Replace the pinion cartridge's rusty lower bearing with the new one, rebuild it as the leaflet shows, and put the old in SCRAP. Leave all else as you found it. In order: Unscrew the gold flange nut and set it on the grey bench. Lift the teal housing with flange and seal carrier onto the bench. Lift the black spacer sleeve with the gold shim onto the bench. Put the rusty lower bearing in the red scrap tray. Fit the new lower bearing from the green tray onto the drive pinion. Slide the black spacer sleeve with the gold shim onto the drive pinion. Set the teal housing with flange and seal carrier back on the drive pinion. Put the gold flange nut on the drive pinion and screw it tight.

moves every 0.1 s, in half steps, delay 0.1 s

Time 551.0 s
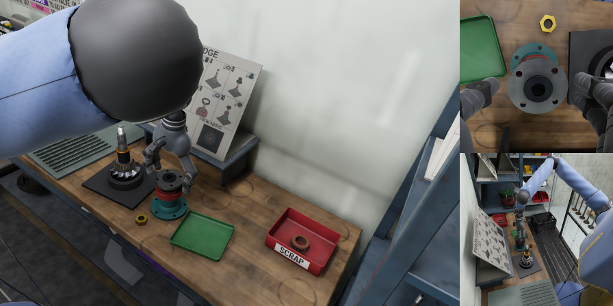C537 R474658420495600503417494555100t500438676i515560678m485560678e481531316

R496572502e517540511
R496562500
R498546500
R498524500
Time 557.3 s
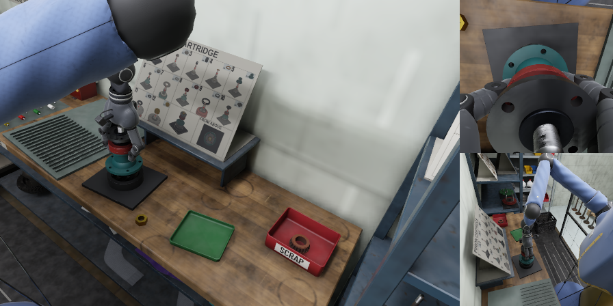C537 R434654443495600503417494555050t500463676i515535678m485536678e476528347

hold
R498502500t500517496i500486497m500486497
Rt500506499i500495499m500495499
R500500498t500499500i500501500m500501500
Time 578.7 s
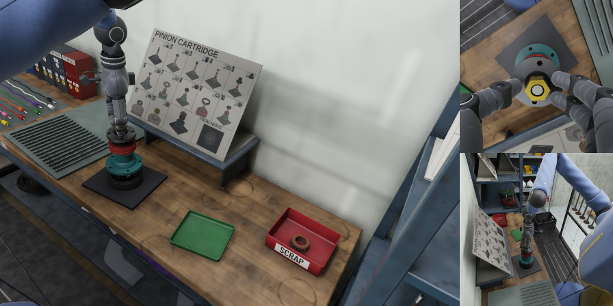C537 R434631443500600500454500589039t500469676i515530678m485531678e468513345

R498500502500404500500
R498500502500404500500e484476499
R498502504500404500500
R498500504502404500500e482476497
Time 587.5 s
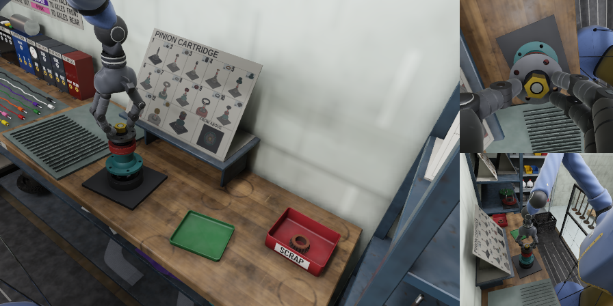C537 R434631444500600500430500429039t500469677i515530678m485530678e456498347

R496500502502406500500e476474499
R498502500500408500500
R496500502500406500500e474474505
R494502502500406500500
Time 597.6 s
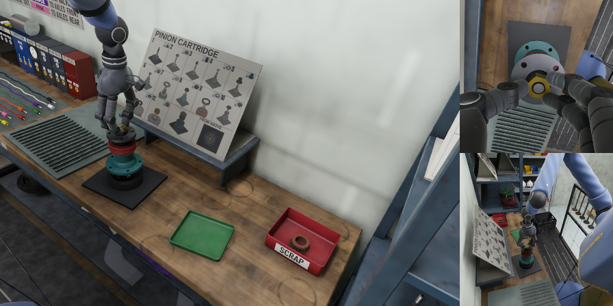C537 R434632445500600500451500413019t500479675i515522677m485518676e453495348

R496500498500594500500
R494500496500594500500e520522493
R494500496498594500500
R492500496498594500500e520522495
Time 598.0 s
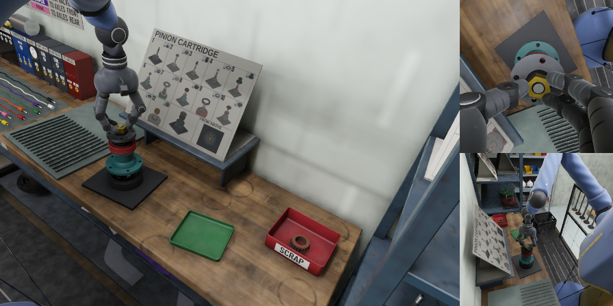C537 R434632444500600501407501464019t500479675i515522677m485518676e458500346

R492500498498594500500e520522495
R492500498498596500500e518522495
R490500498500596500500e518522495
R490500498500594500500e518522495
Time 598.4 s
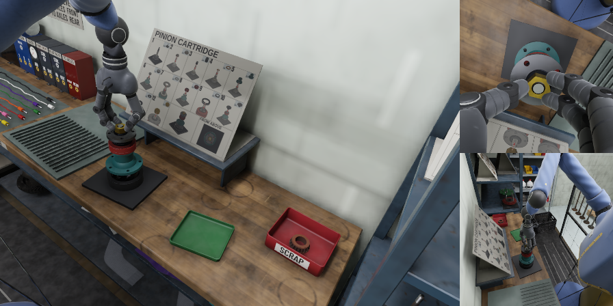C537 R435632444500600500405500532019t500479675i515522677m485518676e462505346

R490500498498594500500e520524497
R488500499498596502500e518524497
R488500501498596500500e516522497
R488500501500594500500e516522497
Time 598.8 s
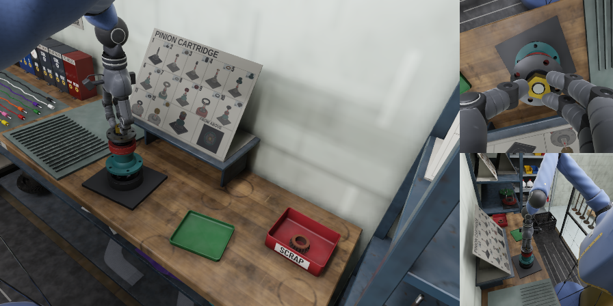C537 R435632443500600500448500586019t500479676i515522677m485518676e466509345

R488500501500594500500e514522499
R488502503500594502500e514522499
R488502503498592502500
R488500505498578500500
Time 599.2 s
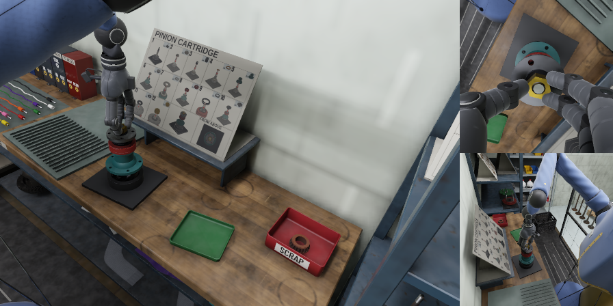C537 R434632443500600501514499599019t500479675i515522677m485518676e469514345

R488500505498562500500t500525488i500479492m500484494
R490502504500534500500t500509497i500493498m500494499
R490500504500508502500t500499500i500501500m500501500
R490500504500486502500t500498500i500502500m500501500e496492498
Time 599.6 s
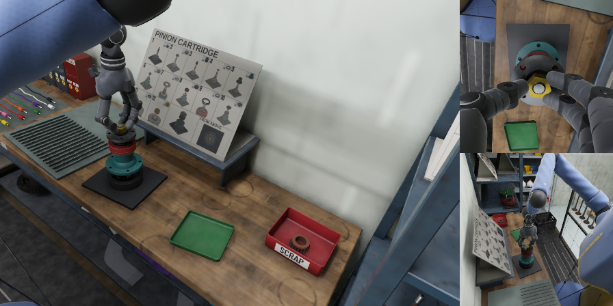C537 R434632443501600500548500588021t500478676i515523678m485520677e471517345

R492502504500470500500t500497500i500503500m500502500
R494502504500462500500t500497500i500504500m500502500
R496502502500462500500i500496500
R496502500500474500500i500496500m500501500
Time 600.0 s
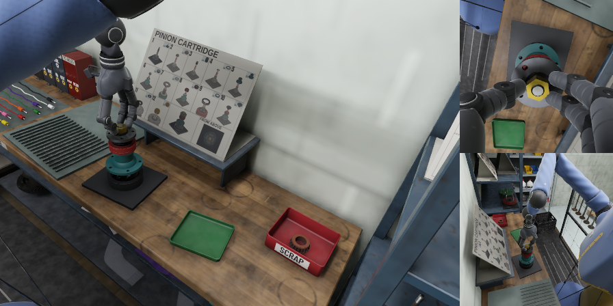C537 R433631444500600500530500595029t500474676i515526678m485524678e470516346

R496502500500488500500
Rt500499500i500496500m500501500
Ri500496500
Ri500501500
Rt500513496i500491497m500490497
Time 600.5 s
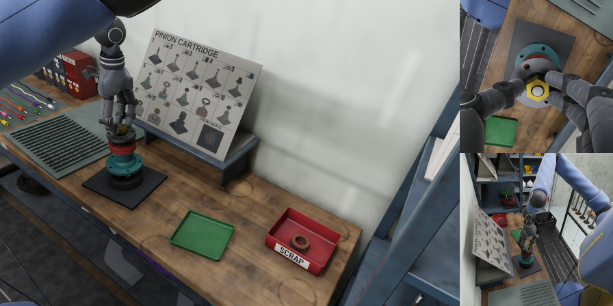C537 R433631444500600500522500598028t500473676i515521678m485526678e470515345

R498502500t500526489i500481492m500479493
Rt500533484i500474488m500472489
R498500500500506500500i500478490m500472489
R498500500500518500500t500531484i500478490m500471488
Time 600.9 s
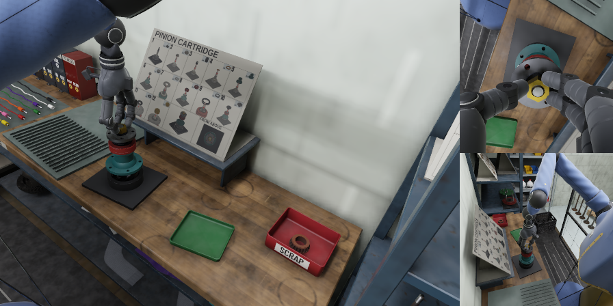C537 R433632443500600500522500598019t500479674i515516676m485524677e470516345

R498500502498528500500
R498500502498532500500t500531485e500500500
R498500502500526500500i500479491
hold
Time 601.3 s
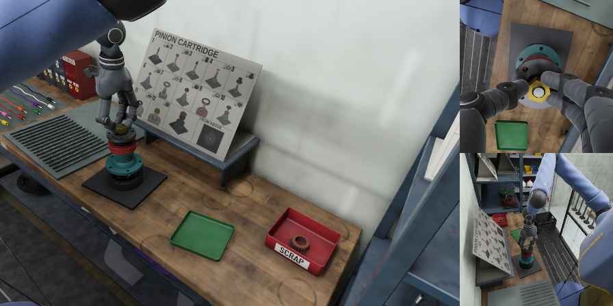C537 R433632443500600500539500592019t500479675i515515676m485525677e470517345

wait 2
Rt500517493i500490496m500484495
Rt500501500i500499500m500499500
Rt500499500i500501500m500501500
Rt500498500i500503500m500502500
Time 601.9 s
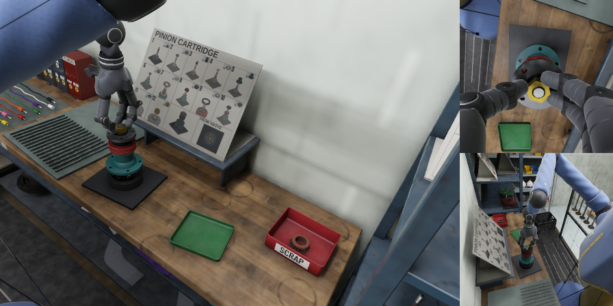C537 R432632444500600501541500591021t500477675i515515676m485526678e470517345

Rt500497500i500504500m500503500
Rt500492500i500515501m500507500
Rt500487501i500522501m500511500
Rt500491501i500523501m500508500
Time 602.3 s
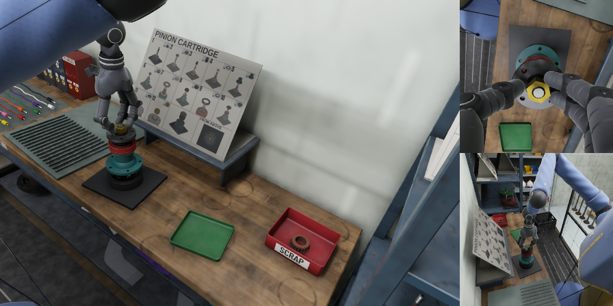C537 R433632443500600500542500591040t500468676i515528677m485533678e470517345

Rt500495501i500511501m500502500
Ri500501501
hold
Ri500497500
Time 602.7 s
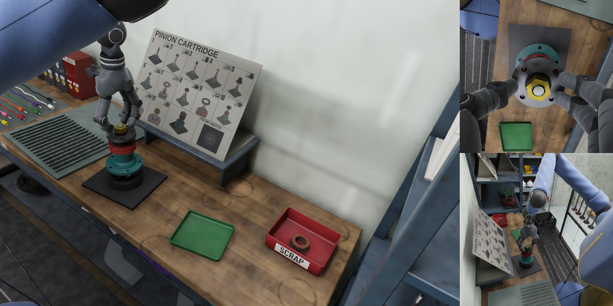C537 R433632443500600500542500591051t500464676i515538678m485536678e470517345

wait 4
R498502500
hold
hold
hold
R496476502t500491500i500508500m500508500
R496446500t500483500i500516500m500517500
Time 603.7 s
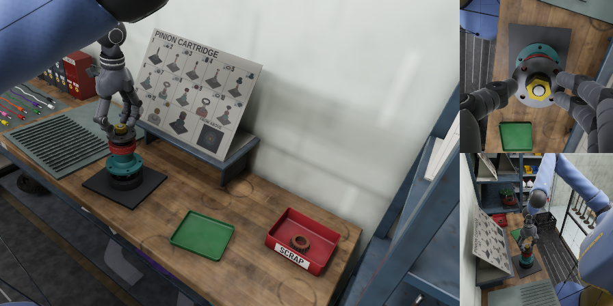C537 R433631443500600500542500591050t500463677i515536678m485536678e470516345

R494420496t500481500i500518500m500518500e475452473
R487412489m500513500e466442468
R481416479e450424458
R475430471e450426454
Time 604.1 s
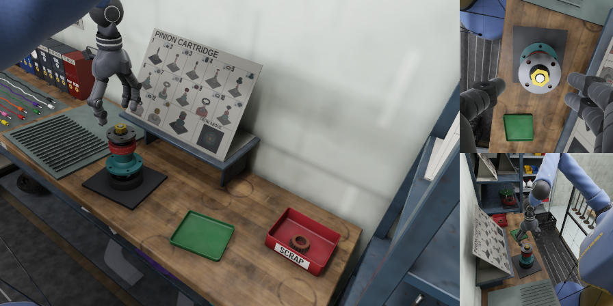C537 R432617442500600501542499591086t500445677i515553678m485553678e466508340

R475448469e466450458
R481466473e484476467
R489486486
R494496496
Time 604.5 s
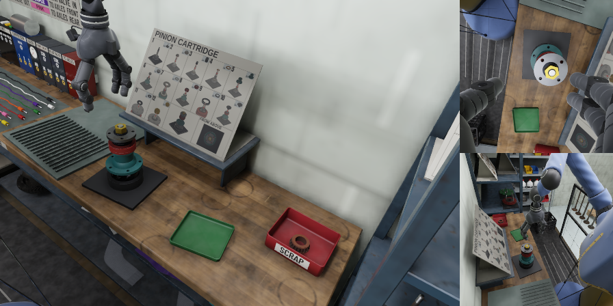C537 R428605436500600501542499591090t500443677i515555678m485555678e458497332

R496502502498502500500
hold
hold
hold
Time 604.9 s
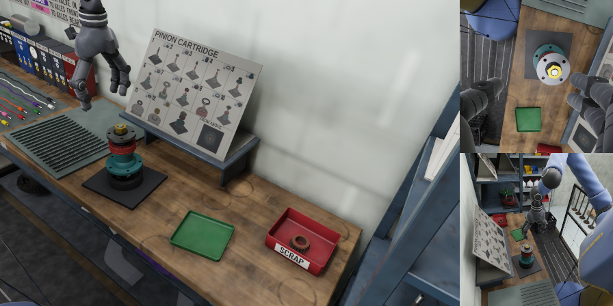C537 R428604435500600500543500590090t500443677i515555678m485555678e458496331

hold
hold
hold
hold
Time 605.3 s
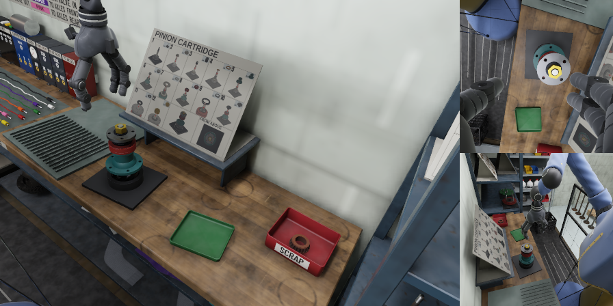C537 R428604435500600500543500590090t500443677i515555678m485555678e458496331

hold
hold
hold
hold
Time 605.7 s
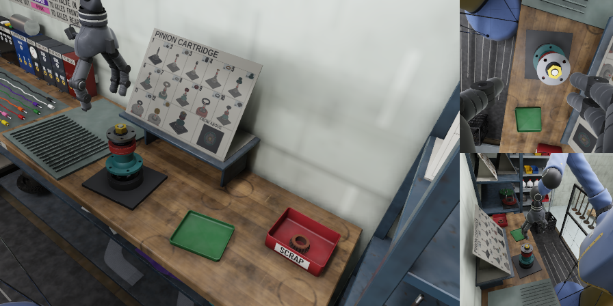C537 R428604435500600500543500590090t500443677i515555678m485555678e458496331

done
